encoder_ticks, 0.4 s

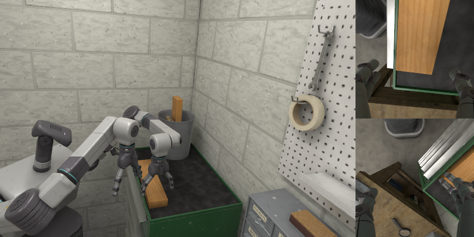R joints 134 1 -67 81 114 -115 0, 513 100 183, 0 0 -100, 0 100 0, 126, tips 0 -75 146, 12 74 147, -12 74 147. L joints -12 138 42 92 -51 89 81, 573 243 85, 0 0 -100, 66 76 0, 122, tips 0 70 146, 12 -69 147, -12 -69 146. Torso joints 110. Camera 1034 -571 772, -40 85 -34, 89 45 6
3577,2057,1288,2964,3345,738,2053,126,0,-75,146,12,74,147,-12,74,147,1912,3613,2528,3098,1473,3063,2964,122,0,70,146,12,-69,147,-12,-69,146,110

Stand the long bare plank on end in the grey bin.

3577,2058,1288,2964,3345,738,2053,126,0,-75,146,12,74,147,-12,74,147,1897,3607,2532,3108,1462,3051,2972,122,0,70,146,12,-69,147,-12,-70,146,110
